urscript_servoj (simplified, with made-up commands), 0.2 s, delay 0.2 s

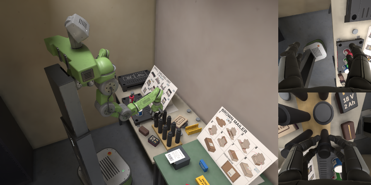R joints 4 -12 45 68 44 -125 -124, 476 -224 864, 0 0 -100, -96 27 0, 18, tips 19 -17 146, 18 16 147, -18 18 146, -18 -19 146. L joints 30 -34 84 65 117 152 -118, 385 371 1000, 0 0 -100, 91 -43 0, 126, tips 18 74 147, 18 -74 147, -18 -74 147, -18 74 147. Torso joints 795. Base. Camera -321 -1036 2022, 48 62 -62, 78 -63 -3
right: servoj([0.0658, -0.2021, 0.7800, 1.1786, 0.7664, -2.1863, -2.1688])
right: rq_move(219)
right: set_thumb([0.019, -0.017, 0.146])
right: set_index([0.018, 0.016, 0.147])
right: set_middle([-0.018, 0.018, 0.146])
right: set_ring([-0.018, -0.019, 0.146])
left: servoj([0.5217, -0.6010, 1.4655, 1.1280, 2.0422, 2.6452, -2.0618])
left: rq_move(0)
left: set_thumb([0.018, 0.074, 0.147])
left: set_index([0.018, -0.074, 0.147])
left: set_middle([-0.018, -0.074, 0.147])
left: set_ring([-0.018, 0.074, 0.147])
set_torso([0.795])
set_base([0.000, 0.000, 0.0000])

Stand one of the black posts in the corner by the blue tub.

right: servoj([0.0657, -0.2064, 0.7911, 1.1805, 0.7746, -2.2000, -2.1603])
right: rq_move(241)
right: set_thumb([0.019, -0.012, 0.145])
right: set_index([0.018, 0.008, 0.144])
right: set_middle([-0.018, 0.010, 0.144])
right: set_ring([-0.018, -0.011, 0.144])
set_base([0.000, 0.000, 0.0001])
